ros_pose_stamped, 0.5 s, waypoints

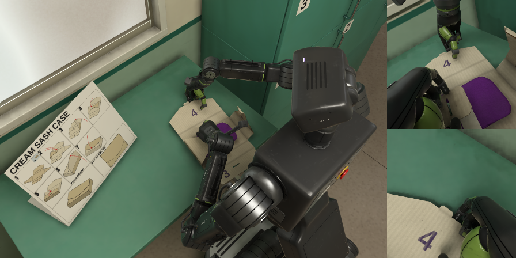R 554 -110 822, -35 20 -91, 93 -3 -37, 40, tips 15 9 116, 15 84 116, 6 44 74, -10 40 66, -21 39 60. L 374 -38 859, 3 -29 -96, -98 16 -8, 26, tips 15 -18 109, 16 -76 110, 6 -44 66, -10 -42 59, -21 -40 54. Base. Camera -113 535 2028, 41 -38 -83, -69 -72 0
right_pose: {position: {x: 0.5544, y: -0.1104, z: 0.8223}, orientation: {x: -0.716, y: -0.666, z: 0.062, w: 0.199}}
right_gripper: {position: 0.0395}
right_thumb: {thumb_x: 0.0153, thumb_y: 0.0092, thumb_z: 0.1156}
right_index: {index_x: 0.0151, index_y: 0.0839, index_z: 0.1165}
right_middle: {middle_x: 0.0062, middle_y: 0.0436, middle_z: 0.0744}
right_ring: {ring_x: -0.0098, ring_y: 0.0400, ring_z: 0.0662}
right_little: {little_x: -0.0212, little_y: 0.0393, little_z: 0.0599}
left_pose: {position: {x: 0.3741, y: -0.0377, z: 0.8588}, orientation: {x: 0.635, y: -0.758, z: 0.121, w: 0.083}}
left_gripper: {position: 0.0263}
left_thumb: {thumb_x: 0.0152, thumb_y: -0.0185, thumb_z: 0.1094}
left_index: {index_x: 0.0159, index_y: -0.0758, index_z: 0.1095}
left_middle: {middle_x: 0.0062, middle_y: -0.0438, middle_z: 0.0662}
left_ring: {ring_x: -0.0101, ring_y: -0.0415, ring_z: 0.0591}
left_little: {little_x: -0.0212, little_y: -0.0404, little_z: 0.0536}
base: {forward: 0.0000, left: 0.0000, turn_left: 0.000}

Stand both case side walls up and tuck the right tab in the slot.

right_pose: {position: {x: 0.5396, y: -0.1088, z: 0.8239}, orientation: {x: -0.716, y: -0.666, z: 0.062, w: 0.199}}
right_gripper: {position: 0.0396}
right_thumb: {thumb_x: 0.0152, thumb_y: 0.0090, thumb_z: 0.1155}
right_index: {index_x: 0.0151, index_y: 0.0840, index_z: 0.1157}
right_middle: {middle_x: 0.0062, middle_y: 0.0439, middle_z: 0.0747}
right_ring: {ring_x: -0.0097, ring_y: 0.0401, ring_z: 0.0665}
right_little: {little_x: -0.0205, little_y: 0.0388, little_z: 0.0595}
left_pose: {position: {x: 0.3759, y: -0.0382, z: 0.8566}, orientation: {x: 0.637, y: -0.758, z: 0.109, w: 0.091}}
left_gripper: {position: 0.0268}
left_thumb: {thumb_x: 0.0153, thumb_y: -0.0175, thumb_z: 0.1094}
left_index: {index_x: 0.0160, index_y: -0.0749, index_z: 0.1090}
left_middle: {middle_x: 0.0062, middle_y: -0.0436, middle_z: 0.0675}
left_ring: {ring_x: -0.0101, ring_y: -0.0414, ring_z: 0.0615}
left_little: {little_x: -0.0214, little_y: -0.0401, little_z: 0.0551}
base: {forward: -0.0002, left: -0.0002, turn_left: 0.000}
